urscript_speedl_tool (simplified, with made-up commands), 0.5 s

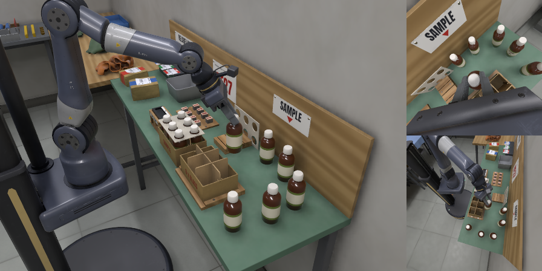R 70 503 859, 53 85 -3, -5 0 -100, 27. Camera 726, -3 55 84, 100 5 0

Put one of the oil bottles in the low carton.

speedl(in_tool([-0.121, -0.053, -0.110, 0.05, 0.00, -0.09]), a=5)
rq_move(255)
